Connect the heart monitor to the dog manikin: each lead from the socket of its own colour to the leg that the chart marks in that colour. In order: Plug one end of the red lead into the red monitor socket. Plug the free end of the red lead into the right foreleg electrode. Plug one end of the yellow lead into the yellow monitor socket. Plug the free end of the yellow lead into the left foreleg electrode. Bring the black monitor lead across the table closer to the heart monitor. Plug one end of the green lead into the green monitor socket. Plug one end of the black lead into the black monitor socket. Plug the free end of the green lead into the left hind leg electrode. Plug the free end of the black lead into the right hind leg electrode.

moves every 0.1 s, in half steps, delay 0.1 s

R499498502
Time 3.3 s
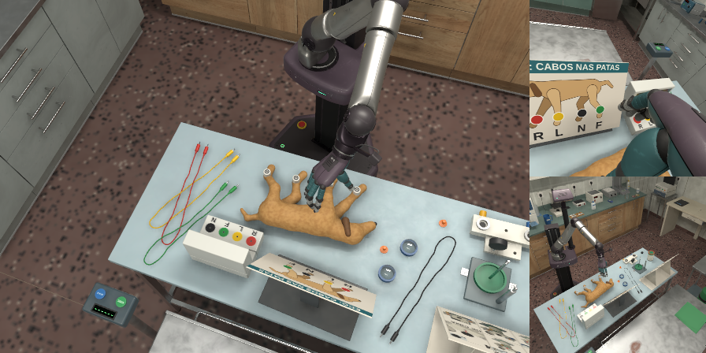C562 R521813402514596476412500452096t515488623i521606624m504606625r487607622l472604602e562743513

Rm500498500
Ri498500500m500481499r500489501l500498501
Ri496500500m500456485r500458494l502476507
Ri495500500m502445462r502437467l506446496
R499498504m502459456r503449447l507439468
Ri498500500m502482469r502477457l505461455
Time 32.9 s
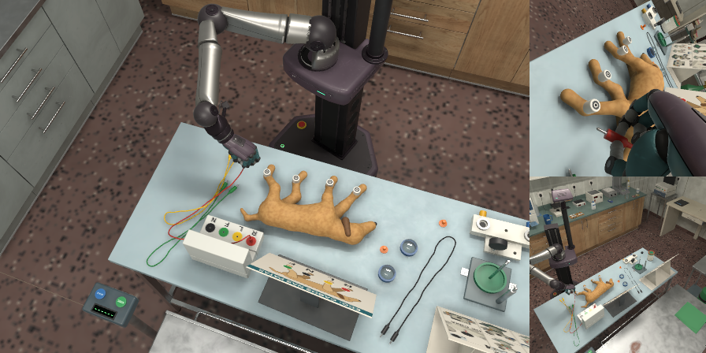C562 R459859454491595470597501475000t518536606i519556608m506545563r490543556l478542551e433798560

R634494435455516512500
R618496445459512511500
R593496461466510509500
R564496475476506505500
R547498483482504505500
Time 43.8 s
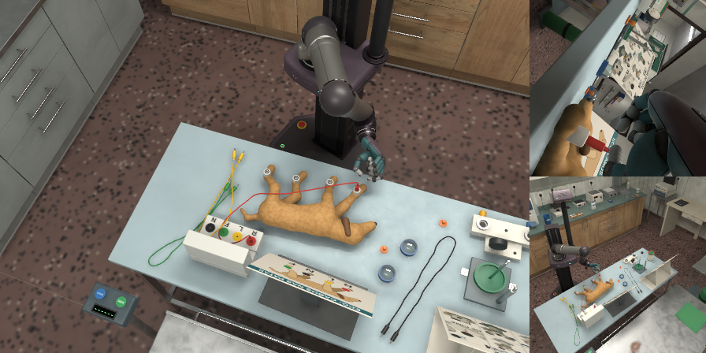C562 R551868445446515417584497445008t517531607i518563608m506544574r490540566l478539559e525782467

R518372461493484469500e429370556
R512362460494478465500e419358578
R500362456494474463500e409356598
R481368457499468462500e400360621
R464382460502464465500e400374635
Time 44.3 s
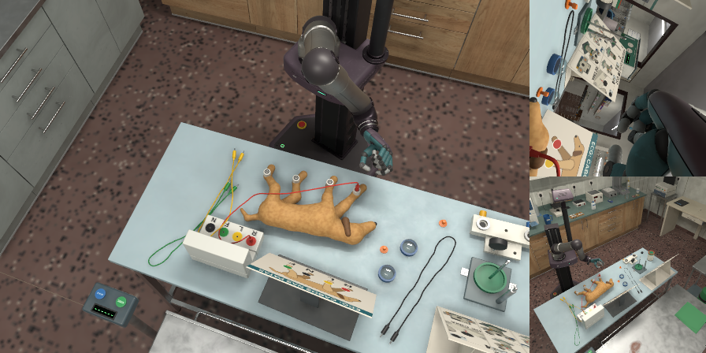C562 R554844436461522411587476456008t517531607i518563608m506544574r490540566l478539559e508755483

R450408471508460471500e405394639
R441436481513458477500
R437466496522458483500
R433490507526460489500
R433512522533462493500
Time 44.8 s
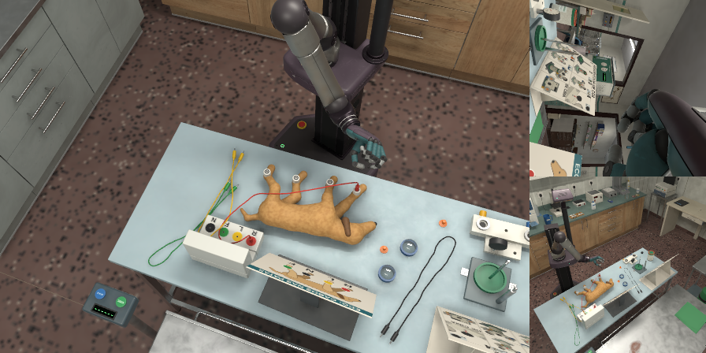C562 R546829431491534406590462478008t517531607i518563608m506544574r490540566l478539559e492738508

R432526532535464496500
R431536542538466499500
R429540550540468499500
R427544556543470502500
R426548562545474503500
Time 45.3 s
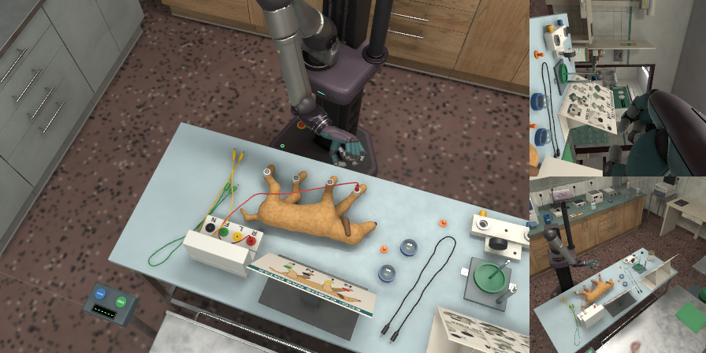C562 R533835438514556418593464491008t517531607i518563608m506544574r490540566l478539559e484736519

R423550565547476503500
R420550568547478503500
R415548569549478504500
R413546570549480504500
R410544572550482506500
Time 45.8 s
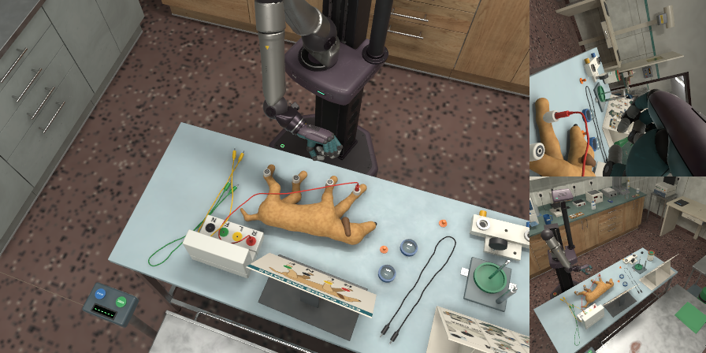C562 R518846451523578442595468495008t517531607i518563608m506544574r490540566l478539559e482736522

R408542571550484506500
R404540570550484506500
R401538569550484508500t499494500i499506500
R397536566550486508500t498483504i497517503
R394534563549486510500t498481512i497524516
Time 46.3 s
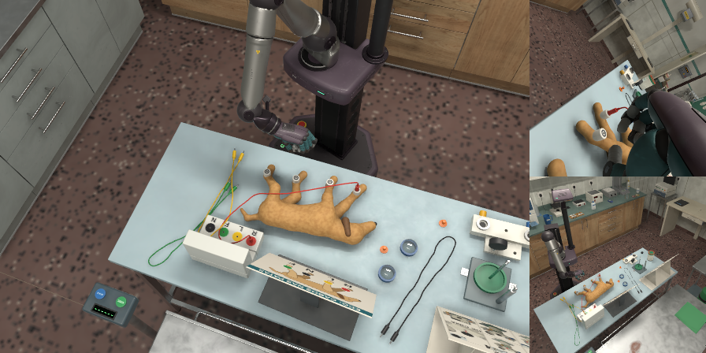C562 R498855466524594474597474495012t517528607i517567608m506544574r490540566l478539559e480739518

R389532557551488511500t499480516i499517515
R385530552550488513500i500507509
R381530544550488515500i500502502
R379530537547486516500t500498501e492558421
R373532527547486518500e505572399
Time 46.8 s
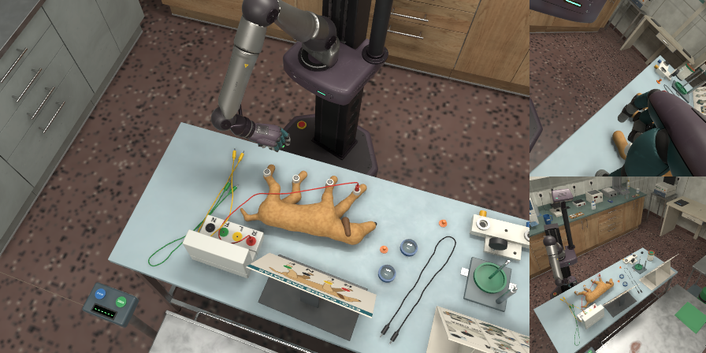C562 R475862478516598508599484495046t516504624i515588624m506544574r490540566l478539559e475747508

R372534517546486520500e518588382
R372538502542486521500e519606378
R378542489536486519500e518622382
R402550478525488514500e510620403
R432552470514490508500e502608428
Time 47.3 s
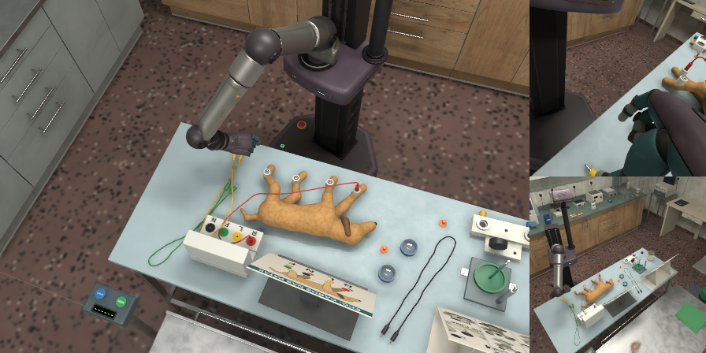C562 R448869481502593537600497501047t515504624i515589624m506544574r490540566l478539559e477767486

R464542475e500574456
hold
hold
hold
hold
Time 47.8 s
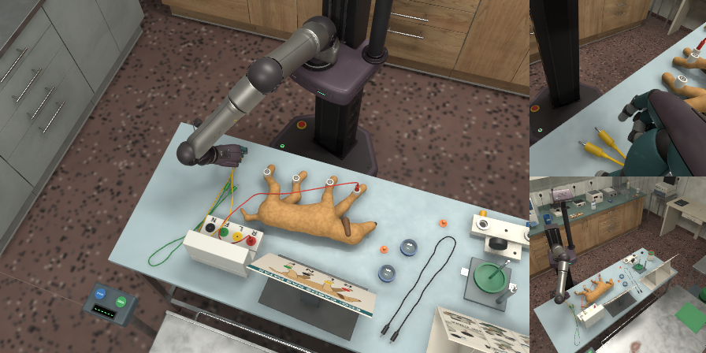C562 R441875477499591541600500504047t515504624i515589624m506544574r490540566l478539559e477776481

hold
hold
R483514516499506512500e504506495
R464528529498512522500e510514488
R455538539498516527500e508518488
R459540534499516525500
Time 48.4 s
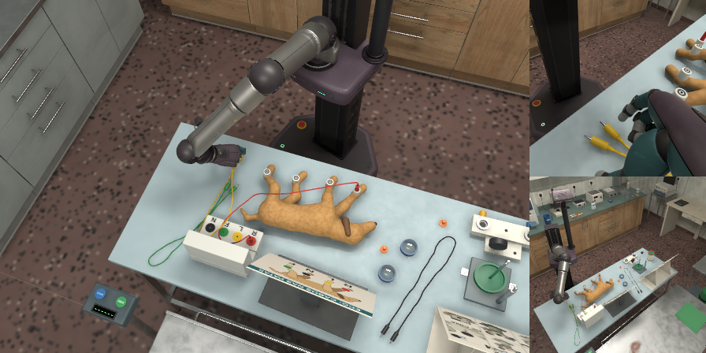C562 R437879480493591541600508499047t515504624i515589624m506544574r490540566l478539559e478777479

R472538525
R483534516
R498524506501502504500
R511512497
R527504487499500502500
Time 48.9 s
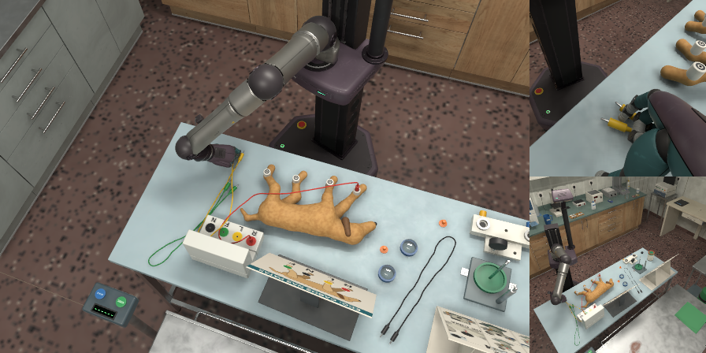C562 R434885483488590541599515494047t515504624i515589624m506544574r490540566l478539559e478781478

R542500479
R552498472
R554498472t500502497i500497495
R535502487498500491500t500508491i501488483
R510508509499500483500t500512484
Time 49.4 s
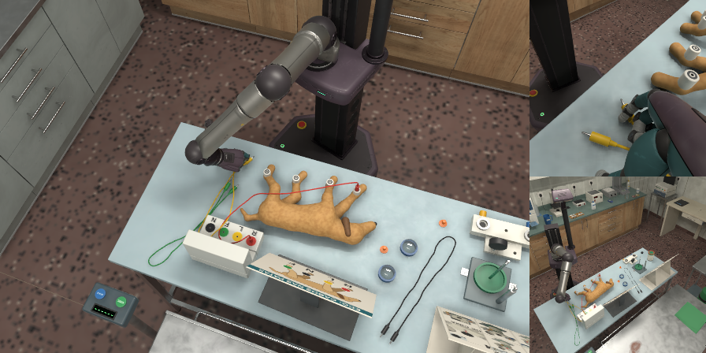C562 R443885478488590541599515495040t516508621i515583618m506544574r490540566l478539559e484778476

R490518528499500475500t501511486i502491490
R480528538498500472500t501509491i502491498
R485532535t501509497i501495500
R492530527499500489500t500505499i500495500
R497520516t500502500
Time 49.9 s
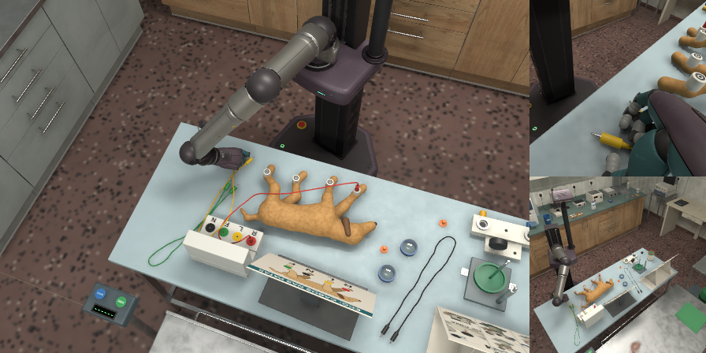C562 R441890484502592540600501495019t517523606i517570608m506544574r490540566l478539559e474785478

hold
Rt500501500i500499500
Ri500497499
Rt500505499i501493498m500500498r500500498l501501498
Rt501509497i502490496m500500497r500500497
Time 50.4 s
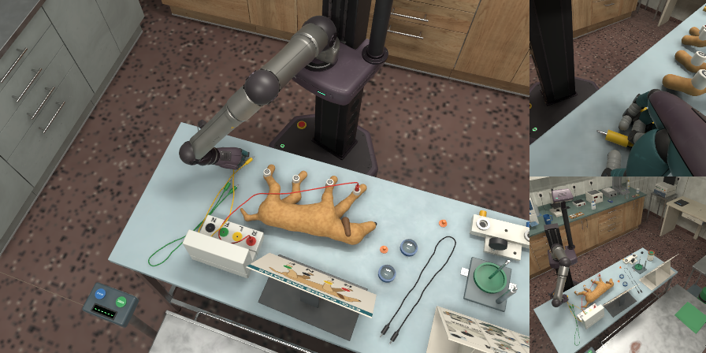C562 R441891484502592540600500495015t517525606i518566607m506544573r490540566l479539559e474786478

Rt501510498i502491497m500500497r500500497l501500497
Rt501508498i501493498m500500497r500500497l500500498
Rt500505499i500495499m500500497r500500497l500500498
Rt500501500i500498501m500500497r500500497l500500498
Rt500500501m500500497r500500497l501501498
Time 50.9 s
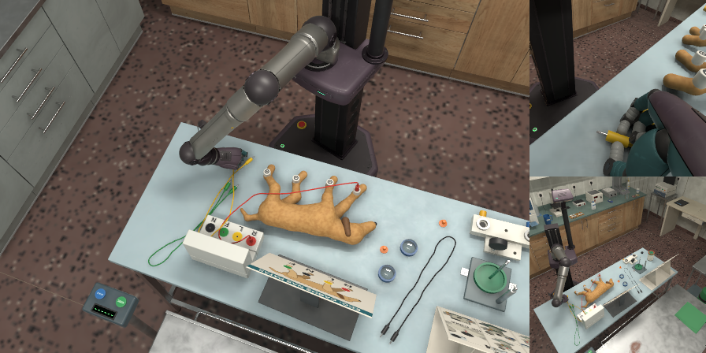C562 R441891484502591540600500495002t518534604i519558605m507544568r490540561l479540555e474786478

Rt500501501i500497501m500500497l501501498
R499498502t500502500i500497500m500500497r500501497l500501498
R499496502t500503499i501496499m500500497l500500498
R499492502t500504499i501495498m500501498l500501498
R501486502t500503499m500501498r500501499
